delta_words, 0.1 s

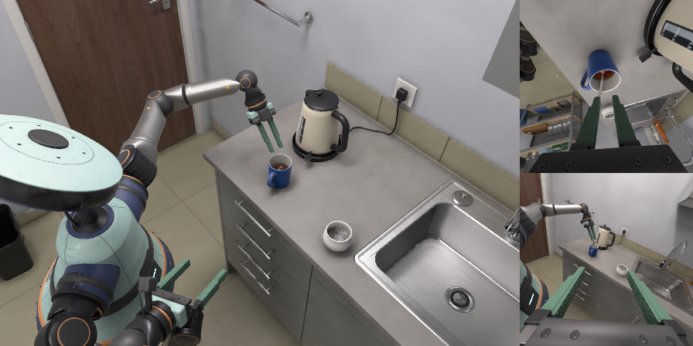R -124 823 481, 44 31 84, 90 -19 -40, 80. L 43 1008 1040, 39 82 -41, 84 -14 52, 22. Camera 1167, -1 74 68, 100 1 0

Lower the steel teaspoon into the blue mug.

L left 8 up 38 away 10 tipaway 0 open 40
